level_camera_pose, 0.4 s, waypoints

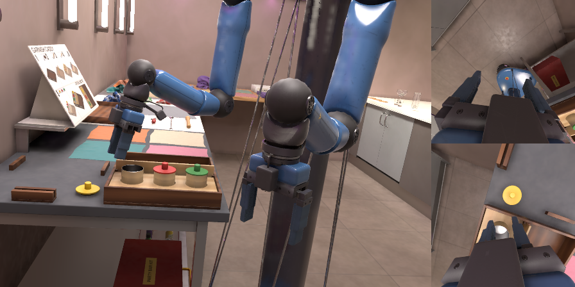R -238 313 974, -22 96 -16, -58 0 81, 38. L 129 302 606, 0 100 0, -74 0 67, 94. Base. Camera 1286, 3 26 97, 99 -10 0
R440578494478596484442500581038 L532576402500600500426500567094 B500500500

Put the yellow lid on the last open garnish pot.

R424586492484598487439500579038
